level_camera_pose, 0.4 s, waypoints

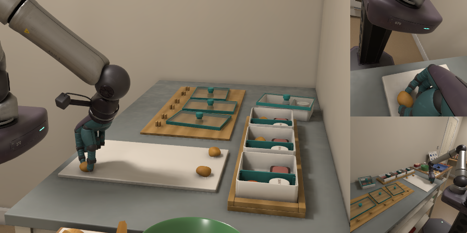R -212 443 1049, -2 99 -12, -53 9 84, 14, tips 15 26 124, 15 66 126, 6 44 68, -10 41 60, -22 40 55. Base. Camera 1322, 0 30 96, 100 0 0
R447611512498599488447509584014t500500500i500500500m500500500r500500500l500500500 B500500500

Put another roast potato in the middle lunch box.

R455603512497599488455509589000t500506499i500493498m500500499l500501499 B500501500
